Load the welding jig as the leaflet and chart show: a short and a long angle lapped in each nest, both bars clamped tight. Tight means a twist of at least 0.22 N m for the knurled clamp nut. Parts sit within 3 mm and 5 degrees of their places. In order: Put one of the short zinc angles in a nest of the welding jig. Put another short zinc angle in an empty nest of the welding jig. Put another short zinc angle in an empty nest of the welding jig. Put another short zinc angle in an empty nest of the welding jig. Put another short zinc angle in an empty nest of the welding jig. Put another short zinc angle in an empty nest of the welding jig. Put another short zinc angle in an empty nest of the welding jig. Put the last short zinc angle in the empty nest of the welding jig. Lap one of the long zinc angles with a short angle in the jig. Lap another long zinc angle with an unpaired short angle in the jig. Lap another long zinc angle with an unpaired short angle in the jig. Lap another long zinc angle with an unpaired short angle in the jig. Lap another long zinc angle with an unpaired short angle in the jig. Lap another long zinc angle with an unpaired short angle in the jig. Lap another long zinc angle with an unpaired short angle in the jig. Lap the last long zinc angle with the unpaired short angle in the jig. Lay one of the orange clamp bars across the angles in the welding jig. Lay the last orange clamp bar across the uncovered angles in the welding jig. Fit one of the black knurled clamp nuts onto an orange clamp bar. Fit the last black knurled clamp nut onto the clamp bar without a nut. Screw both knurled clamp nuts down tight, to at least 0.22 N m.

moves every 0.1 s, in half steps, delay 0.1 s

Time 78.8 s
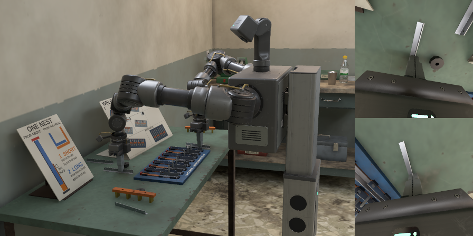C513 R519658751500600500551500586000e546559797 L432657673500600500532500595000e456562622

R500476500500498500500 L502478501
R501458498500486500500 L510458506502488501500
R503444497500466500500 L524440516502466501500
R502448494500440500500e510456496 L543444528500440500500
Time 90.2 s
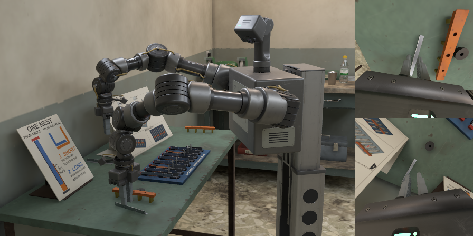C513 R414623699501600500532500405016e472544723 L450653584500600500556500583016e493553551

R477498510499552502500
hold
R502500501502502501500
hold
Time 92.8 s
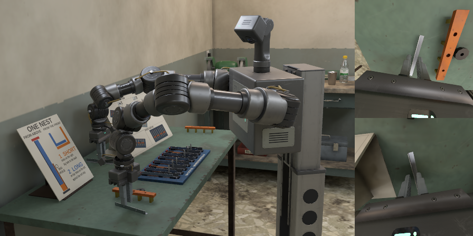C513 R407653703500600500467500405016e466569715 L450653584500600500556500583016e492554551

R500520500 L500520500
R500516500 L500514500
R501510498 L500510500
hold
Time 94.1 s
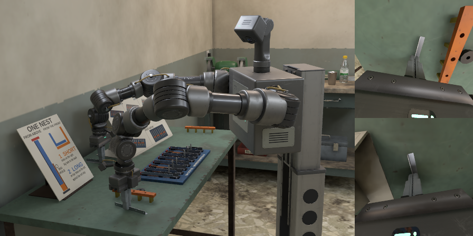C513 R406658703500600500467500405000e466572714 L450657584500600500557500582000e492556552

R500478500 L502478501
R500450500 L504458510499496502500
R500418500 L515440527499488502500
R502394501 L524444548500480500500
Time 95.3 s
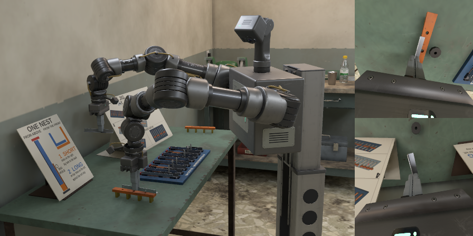C513 R409621702500600500483500401000e471545717 L456646598500600499540501591000e492549556

R568498475500394500500
R572498475500390500500
R572500475501388498500
R572508475501390498500
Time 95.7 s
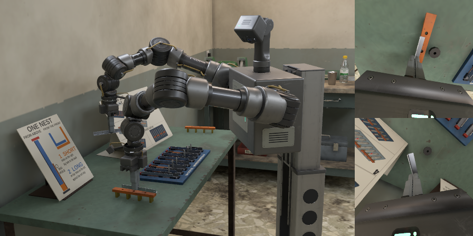C513 R422621698499600500551500414000e475537729 L456646599500600499541501591000e492549556

R571520474501390498500e511494532
R570540476498392499500e501512530
R565564478498398499500
R552584484501418498500e485544511
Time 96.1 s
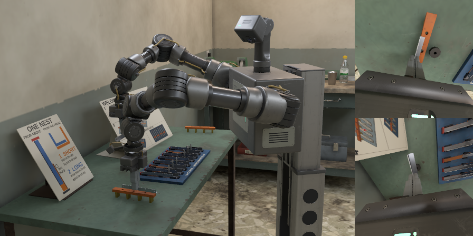C513 R437625693500600500597500475000e478534735 L456646599500600499541501591000e492549556

R535592488501446498500e477564508
R518588492500472500500e478564502
R507574499e483550500
R502552501500498500500
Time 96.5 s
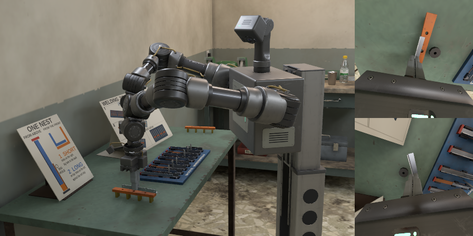C513 R445643690500600500598500518000e474545737 L456646599500600499541501591000e492549556

R500526500
R501510498
hold
hold
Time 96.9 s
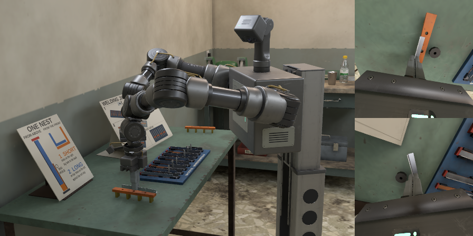C513 R445650690500600500598500519000e472550736 L456646599500600499541501591000e492549556

hold
B500500496
B498500483
B496500466
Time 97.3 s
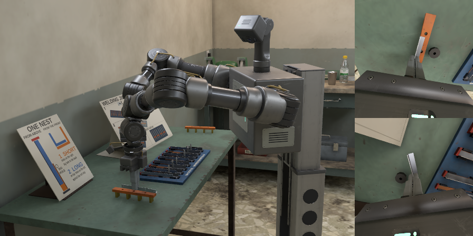C513 R445650691500600500598500518000e472550736 L456646600500600499541501591000e491549557

R502500505 L502498505500500500500 B495500451
R503500508 L501498507 B494500440
L500498504 B493500434
R501498503 B494500435
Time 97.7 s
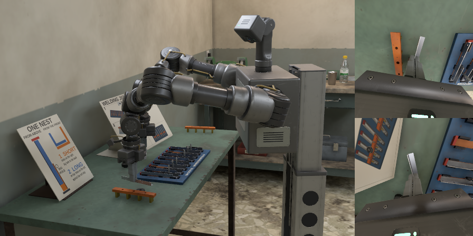C513 R456650714500600500600500503000e487550752 L452646621500600500555500583000e481549571

B494500441
B495500451
B497500467
R498500495 B499500484
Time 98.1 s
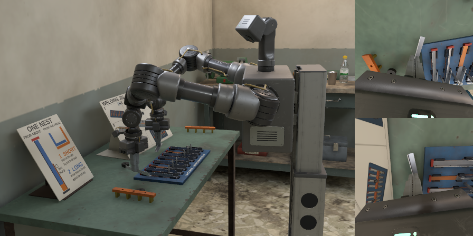C513 R470650735500600500599500486000e509550768 L451646645500600499568501573000e472549591

R496500494 L498502495
hold
hold
hold
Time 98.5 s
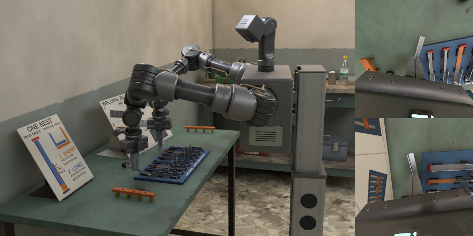C513 R471650736500600500599500485000e513550770 L451646646500600500569500572000e470549594

hold
hold
hold
R501484496500496500500 L507484505500496500500
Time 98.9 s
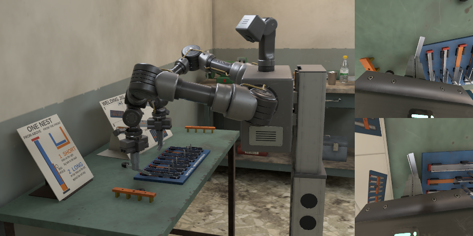C513 R471650736500600500599500485000e513550770 L451646646500600500569500572000e470549594

R507468494500488500500 L520470519500492500500
R520450487500466500500 L546466546500480500500
R536448475500440500500 L571474569501468498500
R546464465500416500500 L586484586500458500500
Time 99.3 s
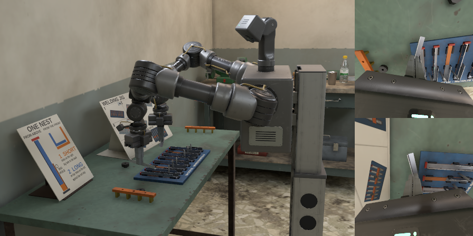C513 R474643734500600500600500501000e514546770 L457641652500600500562500579000e471547596

R556484456500398500500e507466488 L593494591500456500500
R559498455500392500500e502472484 L579500577500462500500
R557500454500392500500e499478482 L561502559501472498500
R552500456501404498500e496482483 L532504532501484498500
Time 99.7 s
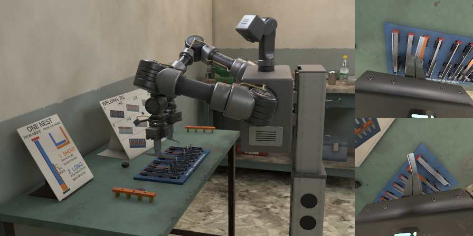C513 R485640725499600500575500566000e516539768 L474640669500600500537500593000e473548610

R543500463501420498500e494488483 L512510513
R527504474501446498500e494496489 L502526501500498500500
R513510488498474499500e495504496 L500540500
R505526498498492499500 L500534500
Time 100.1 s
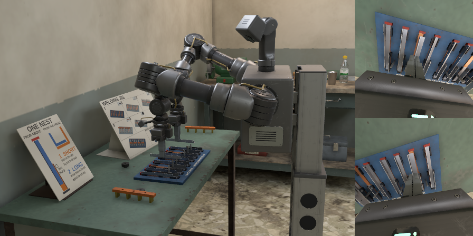C513 R493640719500600501534499594000e515536765 L477643672500600500532500595000e473550615

R502538501 L500518500
R500532500 L500506500
R500518500
R500506500
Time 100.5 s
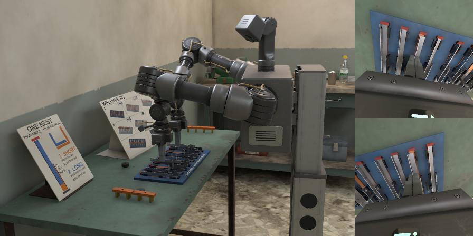C513 R493646719500600500533500594000e513541765 L477647672500600500533500595000e472554616

hold
R500500500
L500500500
hold
R501504498 L500504500
R500508500 L500508500
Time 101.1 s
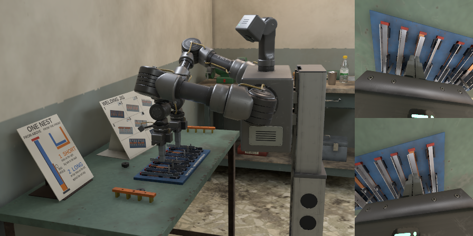C513 R493647719500600500533500594000e512542765 L477647672500600500533500595000e472554616

R500514500 L500514500
R502520501 L500518500
R502520501 L499520502
R500518500 L499518502
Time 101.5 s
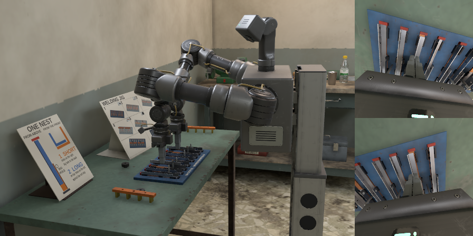C513 R493650719500600500533500594000e511544765 L477650672500600500533500595000e472556616

R500514500 L501514503
R499512502 L501512503
L499508502
R497504501 L498506499
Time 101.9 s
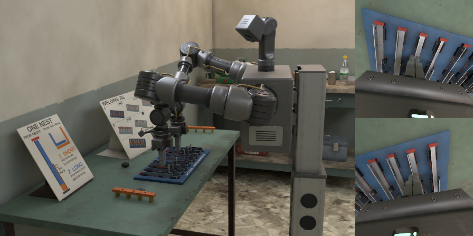C513 R493653719500600500533500594000e510546765 L477653672500600500533500595000e472558617

R498504499e500512506
hold
L500502500
R500500500
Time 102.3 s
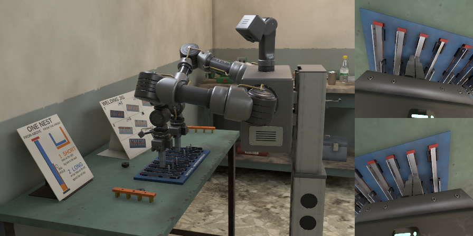C513 R493654719500600500533500594000e510548765 L476654672500600500533500595000e472559617

hold
R500500500500500500540 L500502500500502500540
R500500500500500500540 L500502500500502500540
R500500500500500500540 L500502500500500500540
L500500500500500500531
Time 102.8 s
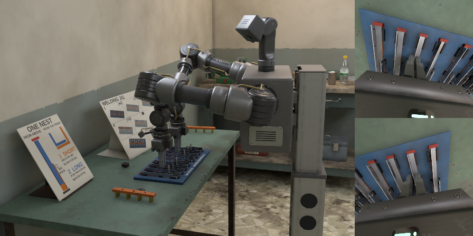C513 R493654719500600500533500595017e510548765 L476654672500600500533500594011e472559617

hold
hold
R500498500 L500496500
R500484500 L500484500
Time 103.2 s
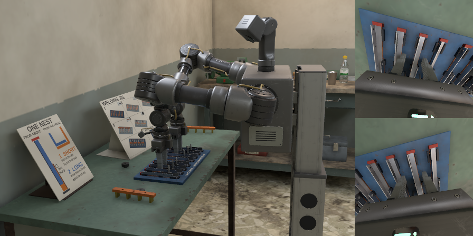C513 R493654719500600500533500594043e510548765 L476654672500600500533500594042e472559617

R500472500 L500472500
R502468501 L501470498
R504474506 L499474493
R509486527 L490486470e497480471
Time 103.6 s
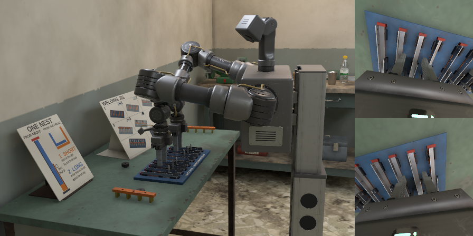C513 R493649719500600500533500594043e512545766 L476650672500600500533500594042e472556617

R516496556500498500500 L482496443
R528500593e561518589 L470500408
R537500618500496500500e584528609 L461498383500502500500
R542500631500496500500e602540616 L456500368
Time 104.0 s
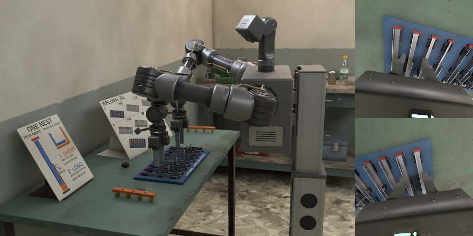C513 R497648733500600500532500595043e524546782 L472648659500600500533500594042e470552600

R543500636500496500500 L456500366500504500500
R545500636500496500500 L457500364
R544500634503496499500 L456498366500502500500
R542500633503496499500 L456500366500502500500
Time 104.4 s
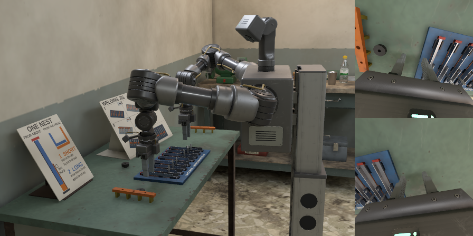C513 R504648757500600499529501596043e542552798 L464648635500600500536500593042e470552580

R543500636503496499500e608520547 L457500371e529496395
R543500636500496500500e604520537 L466500396
R541500635502496501500 L475498428500502500500
R541500635502496501500 L488500461
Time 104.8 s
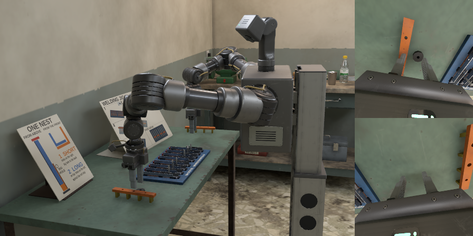C513 R513648785500600500526500597043e565556808 L455648609500600501536499593042e476552558

R539500630 L493500484
R531500605503498499500 L498502499497500501500
R522500575503498499500
R510498540 L500502500
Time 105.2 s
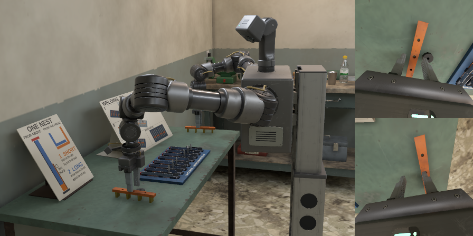C513 R521648810500600499524501597043e579562812 L454648604500600500537500593042e477552554

R502498516
hold
R498500499
hold
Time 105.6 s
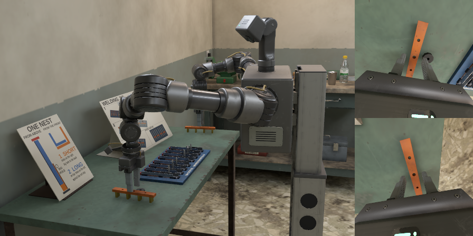C513 R523648815500600500523500597043e580562812 L454648604500600500537500593042e477552554

hold
hold
hold
R500508500 L500508500
R500518500 L500518500
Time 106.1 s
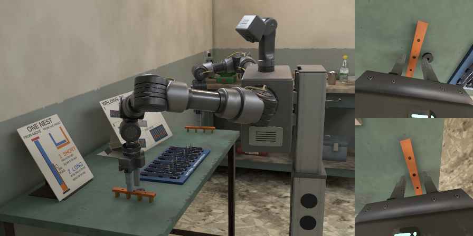C513 R522648815500600500523500597043e580562812 L454648604500600500537500593042e477552554

R500524500 L500524500
R500522500 L500522500
R500516500 L500516500
R500510500 L500510500
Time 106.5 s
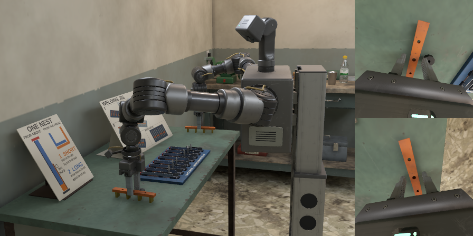C513 R522652815500600500524499597043e579564812 L453652604500600500537500593042e476555555

hold
hold
L501500498
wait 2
R500500500500500500460 L500500500500500500460
R500500500500500500460 L500500500500500500460
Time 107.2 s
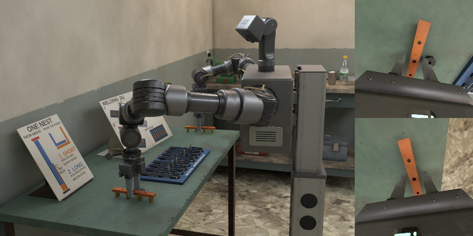C513 R522653815500600500523500597043e579564812 L453653604500600500537500593042e476556555

R500500500500498500460 L500500500500500500460
R501500498500500500469 L500500500500500500467
hold
hold
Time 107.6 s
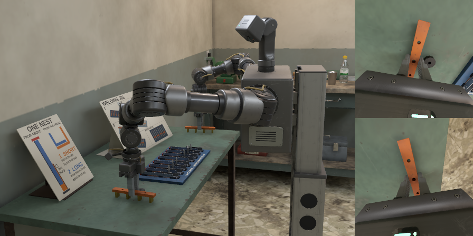C513 R522653815500600500523500597022e579564812 L453653604500600500537500593022e476556555

R502492501 L500492500
R500480500 L500480500
R497452490499494502500 L504452506502496501500
R497418471499488502500 L510418513502490501500
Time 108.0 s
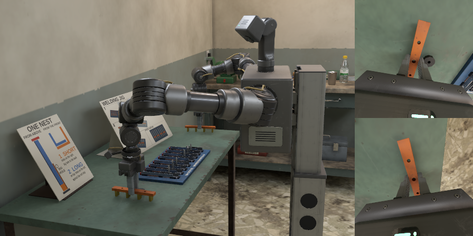C513 R522651815500600500523500597022e580564812 L453651604500600500537500593022e476555555

R491408441500476500500 L523408535500472500500e509442516
R484432405500462500500 L541432566500446500500e496456543
R478462377500450500500 L556464598500426500500e482474572
R474486365499446497500 L563486618501412498500e474490591
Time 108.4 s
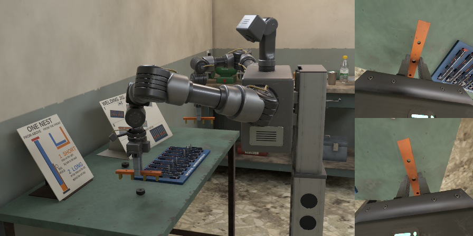C513 R520636801499600500503500600022e579558811 L459636614499600500510500599022e477546558

R476496361499444497500 L568494622501406498500e474496608
R477498359498442499500 L570498623501406498500e484482621
R476496355497442501500e402458461 L573498624500404500500e493480631
R477498357497444501500e392460448 L572496621500404500500e498492629
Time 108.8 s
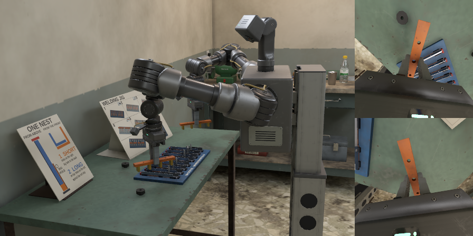C513 R515636773500600501464499593022e564551807 L473636639500600500448500585022e473543579

R477498357498442499500e383462436 L567498613500410500500e503504617
R475498357498442499500e380468424 L557498596502424501500e509508602
R476498355498442499500e378472411 L541498570502444501500e509508570
R476496355498444499500e384476398 L524498537503468499500e506504539
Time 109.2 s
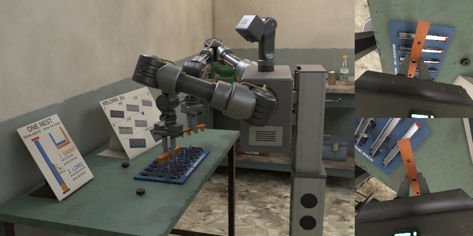C513 R509636745500600500430500571022e541543795 L486636661499600500409499542022e473543604

R477496359498446499500e394482389 L510498513
R478498366498448499500e408486390 L502500501500496500500
R484498395499458502500 L501510498
R491498432499472502500 L500526500500500500500
